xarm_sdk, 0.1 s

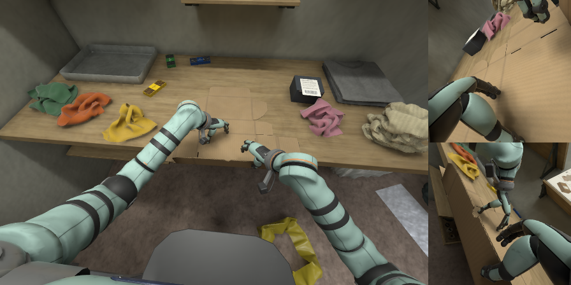R 417 -76 865, 20 13 -97, 81 53 24, 48, tips 13 12 105, 18 72 106, 3 72 105. L 537 41 814, 2 -1 -100, -64 76 -2, 79, tips 13 6 104, 18 -85 105, 4 -86 106. Base. Head 6 49. Camera 122 8 1375, 56 6 -82, 10 -100 -1
right.set_servo_cartesian([416.6, -76.5, 864.7, 165.9, 0.0, 123.1])
right.set_gripper_position(506)
right.move_thumb(13.1, 11.5, 104.8)
right.move_index(17.7, 72.2, 105.6)
right.move_middle(3.4, 72.0, 105.3)
left.set_servo_cartesian([536.7, 40.8, 814.2, -178.8, 0.4, -139.9])
left.set_gripper_position(829)
left.move_thumb(13.1, 5.8, 103.6)
left.move_index(17.8, -85.0, 105.5)
left.move_middle(3.7, -85.7, 105.7)
base.move(0.0, 0.0, 0.0)
head.move(5.7, 49.3)

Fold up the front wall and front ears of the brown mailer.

right.set_servo_cartesian([401.0, -117.1, 848.5, 162.5, 0.0, 123.1])
right.set_gripper_position(542)
right.move_thumb(12.1, 7.5, 104.8)
right.move_index(17.7, 72.3, 105.6)
right.move_middle(3.4, 72.1, 105.3)
left.set_servo_cartesian([536.3, 40.9, 807.5, -180.3, 0.2, -140.0])
left.set_gripper_position(827)
left.move_thumb(13.1, 6.8, 104.6)
left.move_middle(4.5, -85.4, 107.0)
base.move(-0.1, 0.0, 0.0)
head.move(5.8, 49.2)
